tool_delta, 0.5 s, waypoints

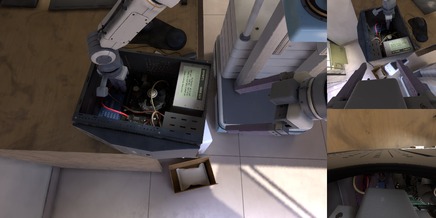R -185 692 334, -5 100 4, 95 6 -30, 13. L 129 434 156, -55 81 19, 33 0 94, 80. Camera 728, -5 94 34, 100 5 0

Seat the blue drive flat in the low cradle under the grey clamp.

R486503501499499499487 L500500500500500500500
